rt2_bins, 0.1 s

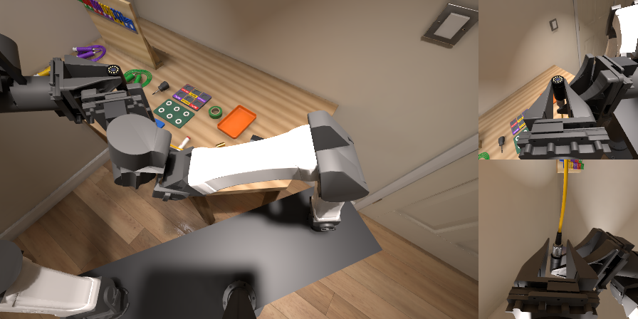R 384 82 399, 99 -2 16, 0 99 11, 33. L 376 79 459, -1 -97 -25, -98 5 -17, 22. Camera 16 -23 689, 46 -17 -87, -35 -94 0

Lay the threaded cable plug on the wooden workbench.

0 127 129 128 126 127 137 144 128 128 128 128 128 128 214
